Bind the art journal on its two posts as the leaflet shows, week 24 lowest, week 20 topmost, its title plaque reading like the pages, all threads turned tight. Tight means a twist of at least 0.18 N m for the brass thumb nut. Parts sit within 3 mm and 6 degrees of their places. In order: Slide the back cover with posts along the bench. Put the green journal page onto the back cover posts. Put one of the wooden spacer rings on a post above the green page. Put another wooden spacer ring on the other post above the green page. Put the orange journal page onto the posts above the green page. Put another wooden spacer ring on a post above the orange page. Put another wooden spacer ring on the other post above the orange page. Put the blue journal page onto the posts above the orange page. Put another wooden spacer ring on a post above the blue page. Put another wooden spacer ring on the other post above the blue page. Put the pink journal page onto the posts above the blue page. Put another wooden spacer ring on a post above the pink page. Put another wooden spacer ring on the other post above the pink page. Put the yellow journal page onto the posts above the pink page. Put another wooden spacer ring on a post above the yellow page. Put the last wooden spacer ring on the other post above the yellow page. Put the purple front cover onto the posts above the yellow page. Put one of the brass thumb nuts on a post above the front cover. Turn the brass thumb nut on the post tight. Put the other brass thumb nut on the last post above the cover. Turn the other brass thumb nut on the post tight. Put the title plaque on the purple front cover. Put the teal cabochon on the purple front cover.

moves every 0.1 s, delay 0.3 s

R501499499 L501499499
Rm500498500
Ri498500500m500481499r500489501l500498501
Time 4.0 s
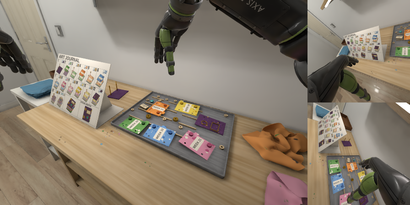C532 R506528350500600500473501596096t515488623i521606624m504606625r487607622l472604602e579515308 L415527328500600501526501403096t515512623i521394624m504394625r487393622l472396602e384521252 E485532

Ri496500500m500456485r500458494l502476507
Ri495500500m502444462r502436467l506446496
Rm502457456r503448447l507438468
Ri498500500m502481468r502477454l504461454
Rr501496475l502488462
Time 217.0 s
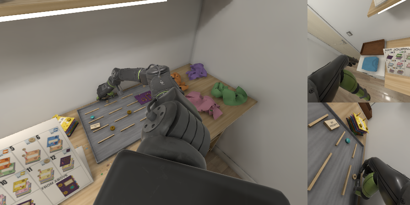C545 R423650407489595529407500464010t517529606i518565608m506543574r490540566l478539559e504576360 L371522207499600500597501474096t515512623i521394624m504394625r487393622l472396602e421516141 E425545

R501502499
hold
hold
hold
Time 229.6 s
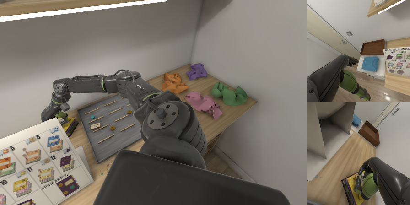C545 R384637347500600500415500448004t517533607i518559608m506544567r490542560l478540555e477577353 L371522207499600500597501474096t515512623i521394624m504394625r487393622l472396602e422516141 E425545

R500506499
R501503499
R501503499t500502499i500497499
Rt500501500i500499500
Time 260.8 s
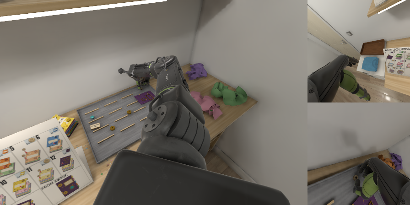C545 R477651439501600500532500595010t517529607i518564607m506543575r490540566l478539560e513568362 L371522207499600500597501474096t515512623i521394624m504394625r487393622l472396602e421516141 E425545

hold
hold
R500499499t500505500i500495501
hold
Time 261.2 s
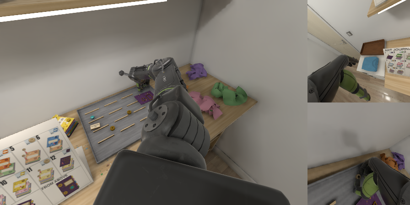C545 R477655439500600500532500595010t517529607i518564607m506543575r490540566l478539560e511569362 L371522207499600500597501474096t515512623i521394624m504394625r487393622l472396602e421516141 E425545

hold
Rt500498499i500499499
Rt501500498i501497497m500500498r500500499l500500498
Ri501497498m500500497r500500497
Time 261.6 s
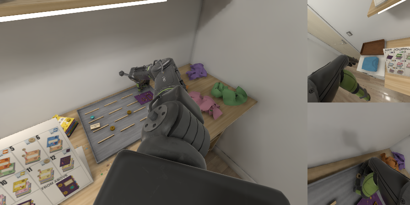C545 R477655439500600500532500595005t517533607i518562609m506543575r490540566l478539560e511569362 L371522207499600500597501474096t515512623i521394624m504394625r487393622l472396602e421516141 E425545

Rt500502499m500500497l501500497
Rm500500497r500500497
Rt500502500m500500497r500500497l501501498
Ri500497499m500500497l500501498
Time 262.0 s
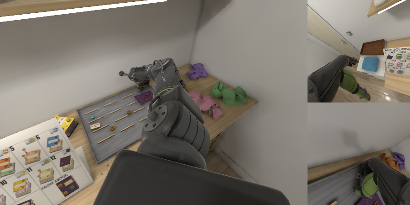C545 R476655439500600500532500595005t518532606i518561607m506543572r490540564l478539558e511570362 L371522207499600500597501474096t515512623i521394624m504394625r487393622l472396602e421516141 E425545

Rm500500497r500501498
R501496499
R501488498
R500478498
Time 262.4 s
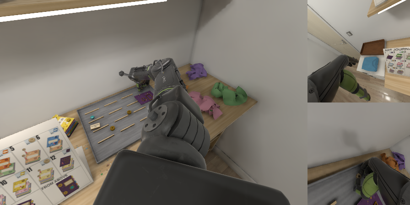C545 R476655439500600500532500595005t518532606i518561608m506543569r490540561l479540555e511570362 L371522207499600500597501474096t515512623i521394624m504394625r487393622l472396602e421516141 E425545

R496472495500498500500
R489471489500495500500
R476476479500490500500
R464483470500485500500
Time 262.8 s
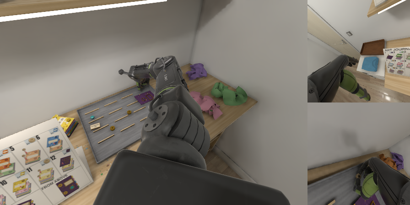C545 R476649439500600500532500595005t518532606i518560608m506543567r490541560l479540555e515565362 L371522207500600500597500474096t515512623i521394624m504394625r487393622l472396602e421516141 E425545

R454489463500482500500
R450492459500480500500
R447494457500478500500
R447493457500478500500
